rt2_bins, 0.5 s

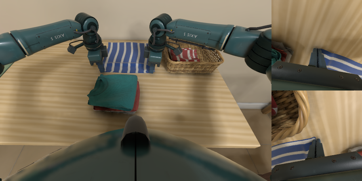R 549 -75 14, 3 6 -100, -99 13 -2, 2. L 556 159 14, 2 -4 -100, 99 11 1, 2. Base. Head 0 52. Camera 103 0 426, 62 0 -79, 0 -100 0

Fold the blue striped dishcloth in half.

0 126 129 143 128 132 133 255 125 128 144 128 132 124 243 128 128 128 128 128
